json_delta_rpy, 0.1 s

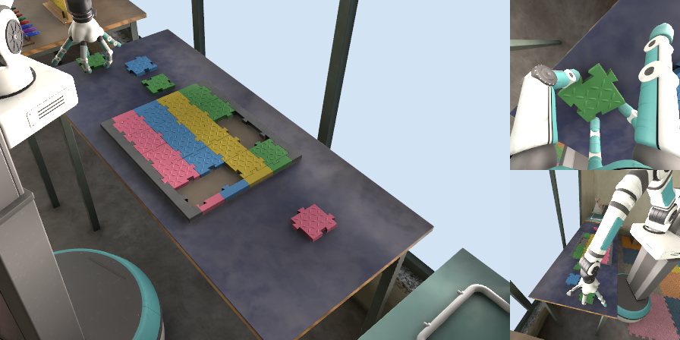R 567 252 29, 0 0 -100, -42 -91 0, 85, tips 0 -50 146, 106 -34 135, 29 41 146, -30 41 146, -109 -35 132. Base. Camera -422 -890 938, 63 33 -70, 49 -87 3

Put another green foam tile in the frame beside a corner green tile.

{"arm": {"position": {"x": -0.8, "y": -8.2, "z": 9.5}, "rotation": {"roll": 0.0, "pitch": 0.0, "yaw": 1.3}, "grip": 0.51, "little": {"little_x": -1.0, "little_y": -0.7, "little_z": -0.5}}}
